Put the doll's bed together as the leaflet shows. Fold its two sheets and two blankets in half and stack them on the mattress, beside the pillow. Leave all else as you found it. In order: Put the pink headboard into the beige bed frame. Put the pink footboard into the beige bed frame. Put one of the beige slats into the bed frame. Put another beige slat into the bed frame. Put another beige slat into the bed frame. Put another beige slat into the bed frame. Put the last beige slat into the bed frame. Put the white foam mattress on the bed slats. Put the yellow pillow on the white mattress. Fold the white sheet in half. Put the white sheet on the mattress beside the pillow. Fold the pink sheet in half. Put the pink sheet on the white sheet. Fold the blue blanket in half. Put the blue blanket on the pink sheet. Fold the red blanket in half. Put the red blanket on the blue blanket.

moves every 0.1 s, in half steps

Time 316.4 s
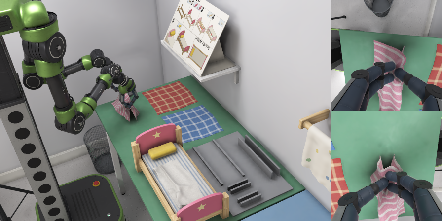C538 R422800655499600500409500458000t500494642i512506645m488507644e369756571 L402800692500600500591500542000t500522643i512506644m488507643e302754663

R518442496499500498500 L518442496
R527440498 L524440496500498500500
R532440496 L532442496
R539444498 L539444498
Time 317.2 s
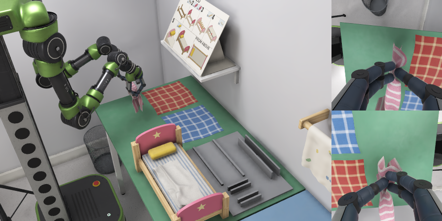C538 R435782655500600500409500458000t500494642i512506645m488507644e374756578 L414782691500600500591500542000t500522643i512506644m488507643e317756667

R551452496 L552452498
R554456497 L552454498
R556458496 L554458497
R558462498 L556462496
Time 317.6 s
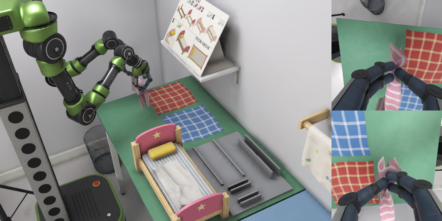C538 R443775654500600500409500458000t500494642i512506645m488507644e379754584 L422775691500600500591500542000t500522643i512506644m488507643e329756670

R560464497 L558464498
R562466496 L561468499
R563468498 L563470498
R563472498 L565472498
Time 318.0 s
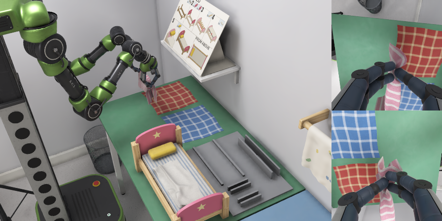C538 R455769654500600500409500458000t500494642i512506645m488507644e386752589 L434769690500600500591500542000t500522643i512506644m488507643e341755671

R563474498 L563472498
R558476498 L559474500
R552476498 L551476500
R539482498 L538482500
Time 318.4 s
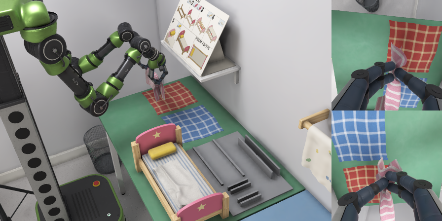C538 R465765654500600500409500458000t500494642i512506644m488507644e393750593 L444765690500600500591500542000t500522643i512506644m488507643e352752672

R527486499 L525488498
L512492498
L504496499
R499498498
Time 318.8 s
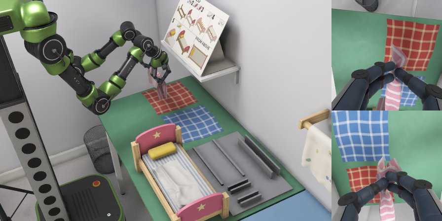C538 R467764654500600500409500458000t500494642i512506644m488507644e395749594 L447764690500600500591500542000t500522643i512506644m488507643e355750673

hold
hold
hold
hold
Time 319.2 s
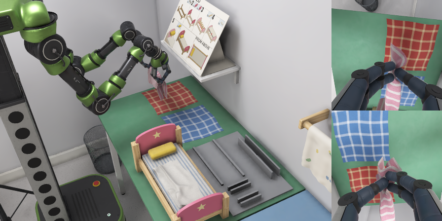C538 R468764654500600500409500458000t500494642i512506644m488507644e395749594 L447764690500600500591500542000t500522643i512506644m488507643e355750673

hold
hold
hold
hold
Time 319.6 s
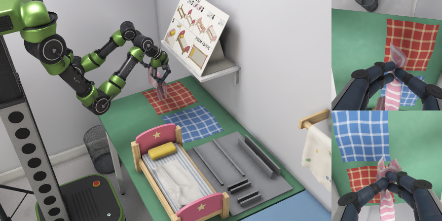C538 R468764654500600500409500458000t500494642i512506644m488507644e395749594 L447764690500600500591500542000t500522643i512506644m488507643e355750673

hold
hold
B500498500
B500493500
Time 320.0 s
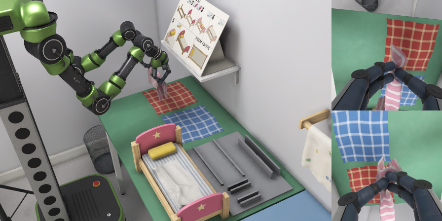C538 R468764653500600500409500458000t500494642i512506644m488507644e395749594 L447764690500600500591500542000t500522643i512506644m488507643e356750673

B500486500
L501498496502500499500 B500479500
B500472500
B500465500
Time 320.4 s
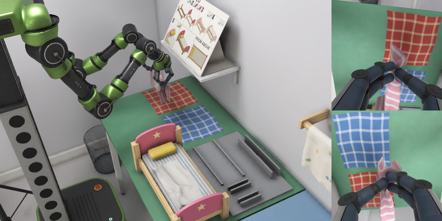C538 R472764644500600500409500458000t500494642i512506644m488507644e399749586 L451764681501600500591499542000t500522643i512506644m488507643e359750665

B500459499
L499498496 B500454499
B501449500
B501444500
